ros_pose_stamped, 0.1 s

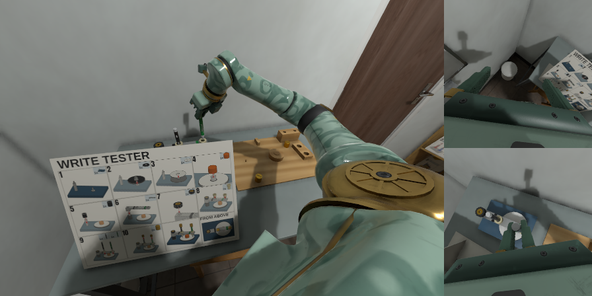R 547 -338 233, 58 4 -81, 7 -100 0, 14. L 321 391 409, 68 -9 -73, -8 -100 5, 110. Base. Head -43 41. Camera 123 -57 500, 56 -52 -65, -68 -73 0
right_pose: {position: {x: 0.5475, y: -0.3380, z: 0.2330}, orientation: {x: -0.951, y: -0.032, z: -0.308, w: 0.011}}
right_gripper: {position: 0.0137}
left_pose: {position: {x: 0.3210, y: 0.3910, z: 0.4086}, orientation: {x: 0.930, y: -0.026, z: 0.364, w: 0.037}}
left_gripper: {position: 0.1100}
base: {forward: 0.0000, left: 0.0000, turn_left: 0.000}
head: {pan: -0.746, tilt: 0.709}

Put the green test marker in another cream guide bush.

right_pose: {position: {x: 0.5490, y: -0.3388, z: 0.2122}, orientation: {x: -0.950, y: -0.031, z: -0.310, w: 0.010}}
right_gripper: {position: 0.0098}
left_pose: {position: {x: 0.3202, y: 0.3907, z: 0.4089}, orientation: {x: 0.930, y: -0.027, z: 0.364, w: 0.037}}
base: {forward: 0.0000, left: 0.0001, turn_left: 0.000}
